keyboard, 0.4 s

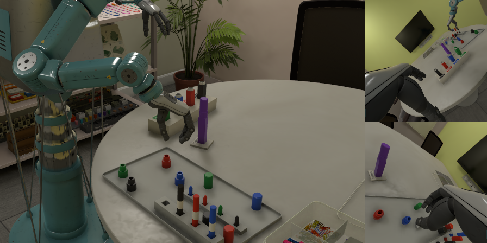R -10 592 1088, 0 100 1, 100 0 0, 26, tips 15 26 125, 21 67 126, 3 67 126. L -97 513 1802, 19 97 -17, -71 26 66, 96, tips 15 12 123, 21 -106 124, 4 -106 125. Base. Camera 747, 1 45 89, 100 -2 0

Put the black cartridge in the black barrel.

R> d9 f2 s83 e29
